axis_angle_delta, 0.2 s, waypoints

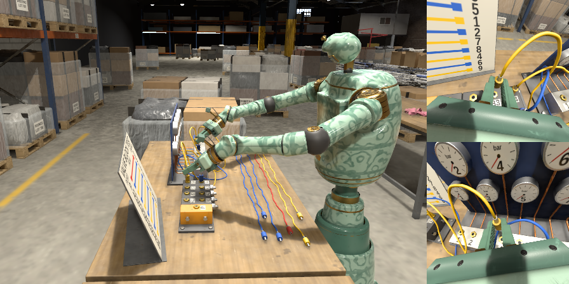R 703 -153 147, 77 29 -56, 35 -94 0, 15. L 740 231 136, 78 -27 -56, -32 -95 2, 15. Base. Camera 688 1447 610, -4 -96 -28, -100 4 1

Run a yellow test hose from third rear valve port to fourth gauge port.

right position: -0.9 -0.2 -2.1; rotation: -0.85 0.00 -0.52 0.2; gripper: 0.0
left position: -0.6 0.0 -1.3; rotation: 0.91 -0.07 0.40 0.1; gripper: 0.0
base: 0.0 0.0 0.0
